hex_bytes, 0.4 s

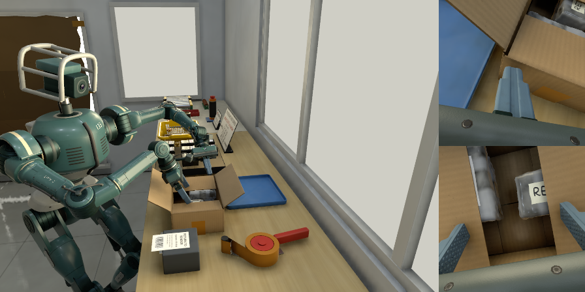R -131 588 1017, 43 90 8, 16 2 -99, 110. L -49 588 1186, 25 64 -72, -95 1 -32, 0. Base. Camera 690, 0 36 93, 100 1 0

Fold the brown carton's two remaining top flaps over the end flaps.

80080080080080080000085D44C8E37FE7F4805FFF800800800
